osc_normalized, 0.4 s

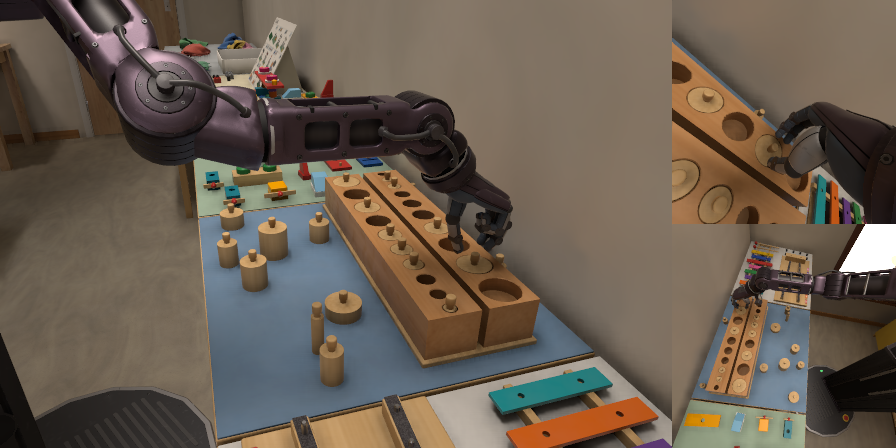R 423 -556 103, 1 -1 -100, 88 -48 1, 27, tips 12 19 104, 21 58 105, 5 59 105, -8 34 50, -18 34 46. Base. Camera -116 -827 423, 64 62 -45, 70 -72 -1

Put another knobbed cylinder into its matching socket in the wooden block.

[-0.500, 0.193, 0.025, -0.002, 0.008, 0.145, 0.32, 0.000, 0.000, 0.000, 0.000, 0.000, 0.000, 0.000, 0.000, 0.000, 0.000, 0.003, 0.022, -0.001, 0.006, 0.004, 0.000, 0.000, 0.000]
